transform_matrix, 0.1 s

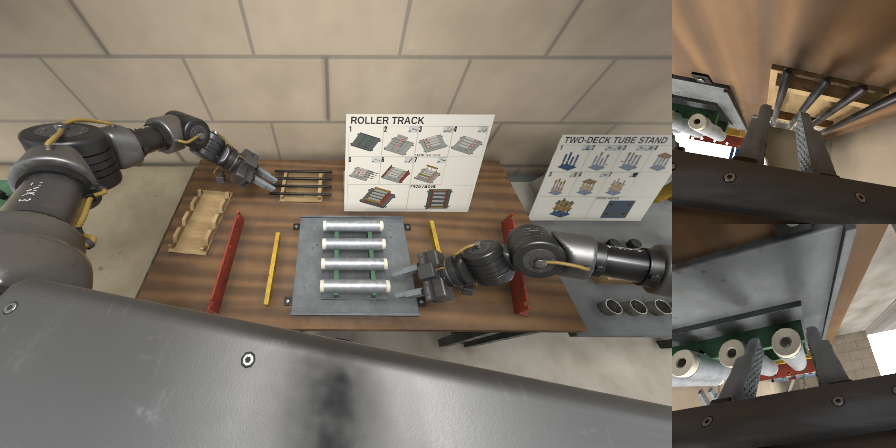R 343 -112 64, -11 69 -71, -99 -17 0, 44. L 611 319 71, 10 -70 -71, 99 14 0, 26. Base. Head 10 57. Camera 119 12 663, 53 10 -84, 18 -98 0
right matrix: 0.121 -0.986 -0.115 0.343 -0.700 -0.166 0.695 -0.112 -0.704 -0.004 -0.710 0.064; gripper: 0.044
left matrix: -0.094 0.991 0.100 0.611 0.705 0.137 -0.696 0.319 -0.703 0.005 -0.711 0.071; gripper: 0.026
base: 0.000 0.000 0.000
head: 0.181 0.999

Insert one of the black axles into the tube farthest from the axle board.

right matrix: 0.121 -0.986 -0.115 0.343 -0.699 -0.167 0.696 -0.112 -0.705 -0.004 -0.709 0.065
left matrix: -0.104 0.988 0.111 0.613 0.700 0.152 -0.698 0.318 -0.706 0.005 -0.708 0.063
